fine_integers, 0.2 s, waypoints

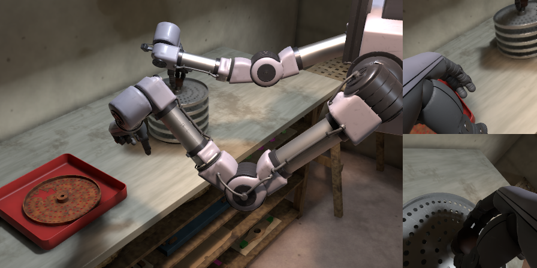R 663 -179 198, 0 0 -100, 4 -100 0, 38, tips 15 20 124, 23 73 125, 5 73 125, -12 43 56, -28 40 51. L 584 242 211, -15 -25 -96, -81 58 -2, 49, tips 15 -15 124, 23 -79 125, 5 -78 125, -11 -40 66, -27 -37 59. Base. Camera 79 1136 866, 30 -80 -52, -94 -35 -1
66330,-17898,19758,-31371,-572,-26,3850,1517,1950,12443,2283,7303,12507,500,7298,12520,-1175,4259,5560,-2775,4021,5111,58388,24228,21092,13075,-25632,2288,4873,1498,-1493,12415,2339,-7894,12530,500,-7837,12501,-1129,-3986,6562,-2702,-3747,5909,0,0,0

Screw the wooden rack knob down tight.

66227,-17899,19658,-30595,-6948,-12,4067,1517,1750,12443,2283,7503,12507,500,7498,12520,-1165,4263,5552,-2737,3952,5068,58338,24243,21057,13076,-25631,2285,4933,1480,-1452,12375,2343,-7887,12556,500,-7808,12527,-1135,-3984,6572,-2731,-3762,5900,2,-11,1
